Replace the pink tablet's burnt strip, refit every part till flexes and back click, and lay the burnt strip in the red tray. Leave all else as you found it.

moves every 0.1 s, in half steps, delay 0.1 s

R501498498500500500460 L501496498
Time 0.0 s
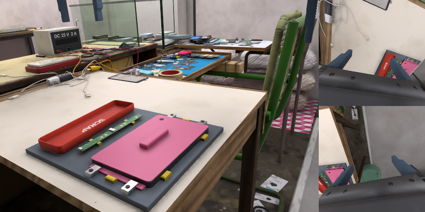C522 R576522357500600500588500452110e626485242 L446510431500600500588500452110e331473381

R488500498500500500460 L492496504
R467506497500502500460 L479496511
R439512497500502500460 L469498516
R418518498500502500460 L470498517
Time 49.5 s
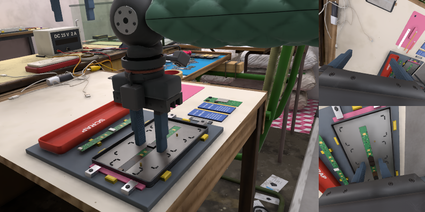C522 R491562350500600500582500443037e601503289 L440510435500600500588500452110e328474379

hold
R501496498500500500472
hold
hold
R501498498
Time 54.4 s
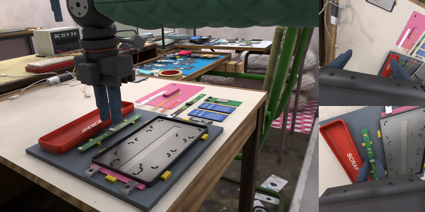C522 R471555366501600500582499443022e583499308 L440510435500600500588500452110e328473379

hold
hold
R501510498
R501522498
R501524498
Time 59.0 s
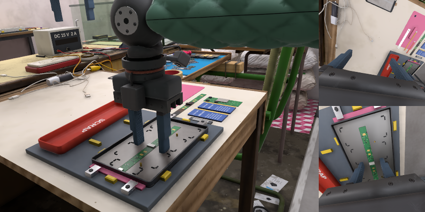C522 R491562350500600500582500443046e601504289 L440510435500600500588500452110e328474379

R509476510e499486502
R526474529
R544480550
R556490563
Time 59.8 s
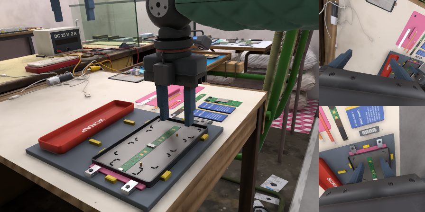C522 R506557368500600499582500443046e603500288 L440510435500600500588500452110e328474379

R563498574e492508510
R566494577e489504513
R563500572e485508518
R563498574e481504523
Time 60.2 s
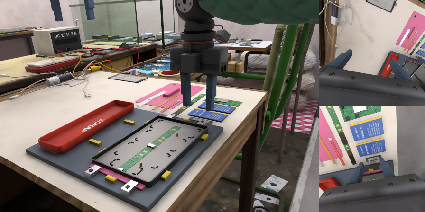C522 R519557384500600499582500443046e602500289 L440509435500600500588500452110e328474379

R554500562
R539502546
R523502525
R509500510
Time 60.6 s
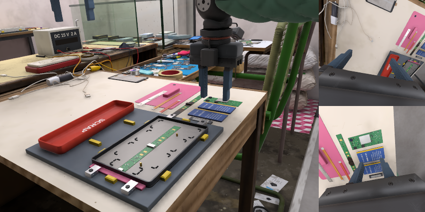C522 R530558397500600499582500443046e600500291 L440510435500600500588500452110e328474379

hold
hold
R501498498500500500540
R501498498500500500540
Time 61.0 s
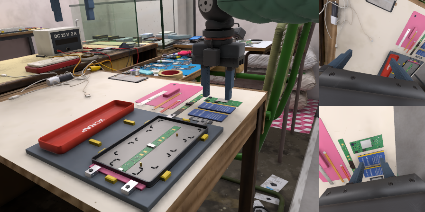C522 R531558399500600500582500443046e599500292 L440509435500600500588500452110e328474379

R501498498500500500540
R501496496500500500540
R501496496500500500519
hold
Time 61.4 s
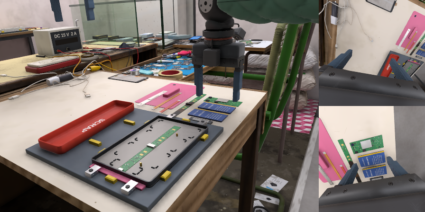C522 R531558399500600500582500443092e599500292 L440510435500600500588500452110e328474379

R499500497
R498516499
R500534500
R501534498
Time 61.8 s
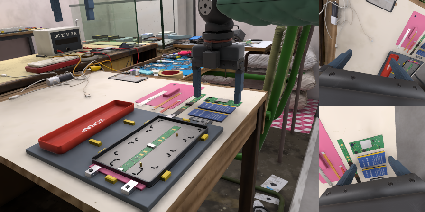C522 R531560399500600500582499443093e599501292 L440509435500600500588500452110e328474379

R501522498
hold
hold
hold
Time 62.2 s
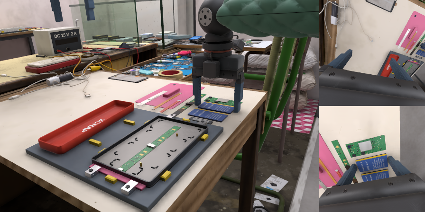C522 R531565399500600499582499443093e599504292 L440509435500600500588500452110e328474379

hold
R501498498502500501486
hold
hold
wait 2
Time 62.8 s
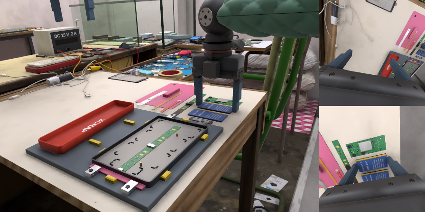C522 R531565399500600500582500443085e599504292 L440509435500600500588500452110e328474379

R501486498
R498474495e492488510
R486460480
R471454462
R452468438
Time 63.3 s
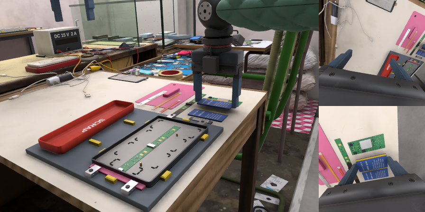C522 R530561398500600500582500443085e599501292 L440509435500600500588500452110e328474379

R437486422
R431498415e504506495
R432498413e504504495
R433496414e501508498
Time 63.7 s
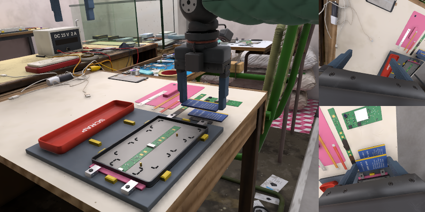C522 R518557383500600501582500443085e602500289 L440509435500600500588500452110e328474379

R432498413e497510503
R430498413e496508505
R434500418
R446504433
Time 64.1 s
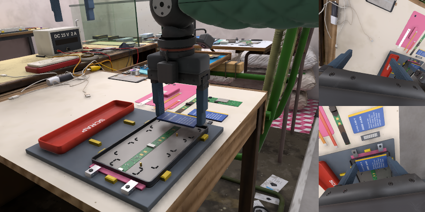C522 R504557366500600501582500443085e603500287 L440510435500600500588500452110e328474379

R465512455
R483510477
hold
hold
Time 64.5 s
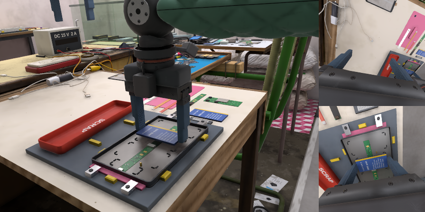C522 R496559356500600500582500443085e602502288 L440509435500600500588500452110e328474379

R501496498
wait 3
R501508498
R501516498
hold
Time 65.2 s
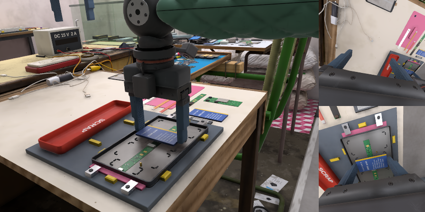C522 R496560356500600500582500443085e602502288 L440509435500600500588500452110e328474379

R501502498
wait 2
R501500498500500500510
R501500498500500500508
hold
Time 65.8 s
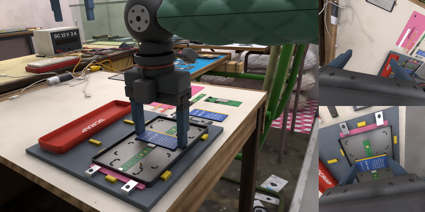C522 R496561356500600500582500443085e602503288 L440509435500600500588500452110e328474379

hold
hold
hold
R499492497
R499482497
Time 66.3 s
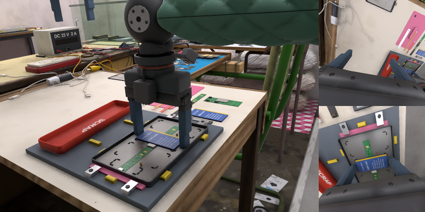C522 R496562356500600500582500443093e602503288 L440509435500600500588500452110e328474379

R510476508
R528476529
R547482551e503492497
R559488566e500494500
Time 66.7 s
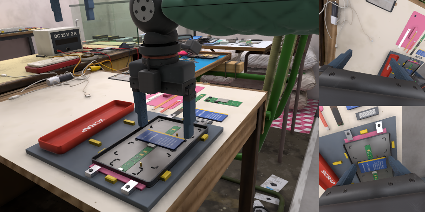C522 R499558360500600500582500443093e602502288 L440509435500600500588500452110e328474379

R566494571e500500500
R565498573e496504505
R565498573e492502510
R565496573
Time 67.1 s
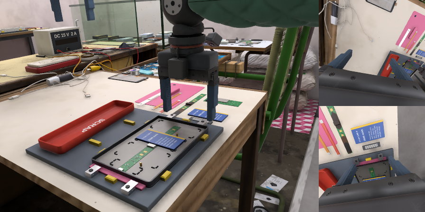C522 R512557376500600499582500443093e603500287 L440510435500600500588500452110e328474379

R557498561
R543502545
R525504526
R511502510
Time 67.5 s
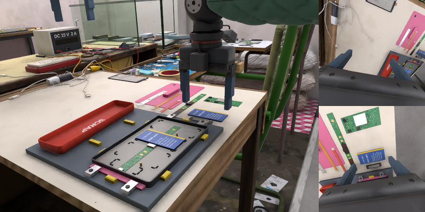C522 R523558388500600499582500443093e602500289 L440509435500600500588500452110e328474379

hold
hold
hold
R501516498 Le512498509
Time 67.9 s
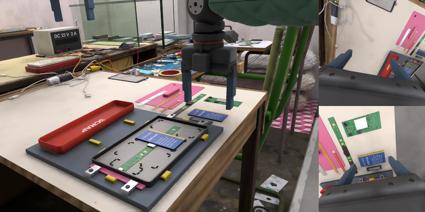C522 R523558388500600500582500443093e602500289 L440509435500600500588500452110e328474379

R501534498
R501534498
R501522498
R499506497
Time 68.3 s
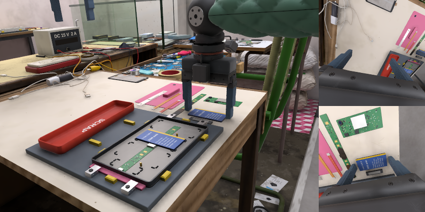C522 R523564389500600500582500443093e601502289 L440510435500600500588500452110e328473379

hold
hold
hold
R501496498500502500486
hold
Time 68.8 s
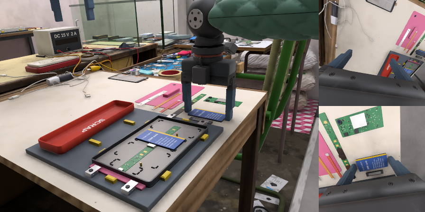C522 R523565388500600500582500443093e601503289 L440509435500600500588500452110e328473379

R501498498
hold
R501496498
R501486498
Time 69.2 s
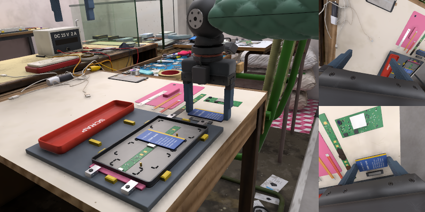C522 R523565388500600500582500442085e601503289 L440509435500600500588500452110e328473379

R498474495
R486462480
R470456459
R450468437e503490497
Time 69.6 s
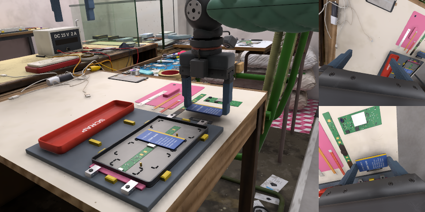C522 R521560386500600500582500442085e602502289 L440510435500600500588500452110e328473379

R437484422e500496500
R432496413e500504500
R430498413
R428500410
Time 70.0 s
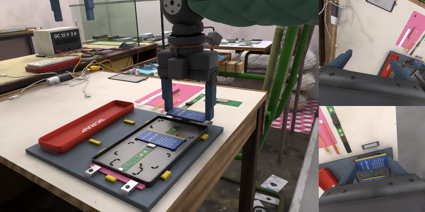C522 R509557370500600500582500442085e603499287 L440510435500600500588500452110e328474379

R430498413
R430498413500498500500e491508512
R433498416e488506515
R447504434e486512516
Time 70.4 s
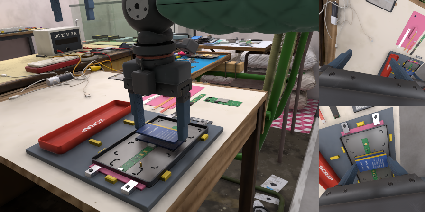C522 R494557353501600501582500443085e603500288 L440509435500600500588500452110e328474379

R464512453497500501500e486516514
R484512475
hold
R499496497
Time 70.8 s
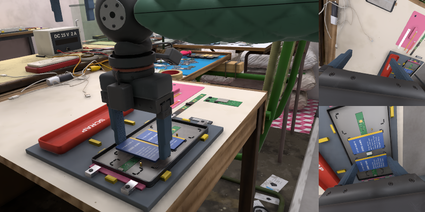C522 R488559345500600500582500443085e601501290 L440510435500600500588500452110e328474379

hold
hold
hold
hold
R501508498
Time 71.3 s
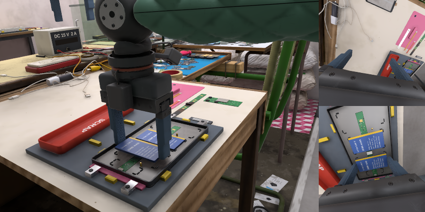C522 R487559345500600500582500443085e601501290 L440509435500600500588500452110e328474379

R501516498
R501512496
hold
R501500498
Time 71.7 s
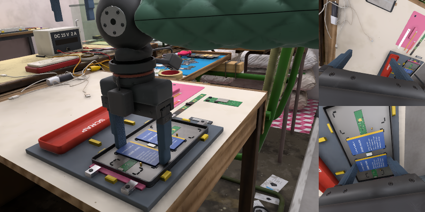C522 R488561344500600500582500443085e601503290 L440509435500600500588500452110e328474379

hold
R501498498
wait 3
R501498498500500500510
R501498498500500500508
hold
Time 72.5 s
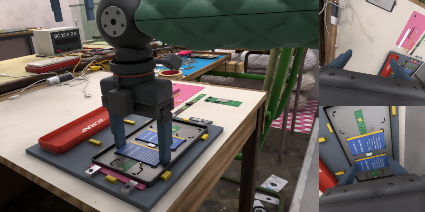C522 R488561345500600499582499443095e601503290 L440509435500600500588500452110e328474379

hold
hold
R499490497
R501480498
R517476517
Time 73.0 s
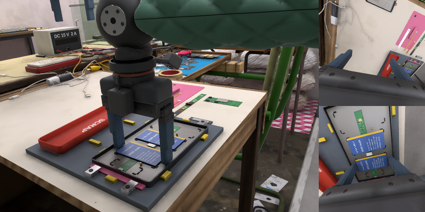C522 R488561344500600499582499443093e601503290 L440509435500600500588500452110e328474379

R538478542502500501500
R557484565
R568492576e505496491
R569496580e504500495
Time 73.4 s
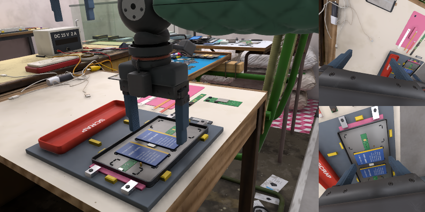C522 R496557355500600500582500443093e602501288 L440509435500600500588500452110e328474379

R569496580
R571498579
R571496579e496500505
R559500566e492500510
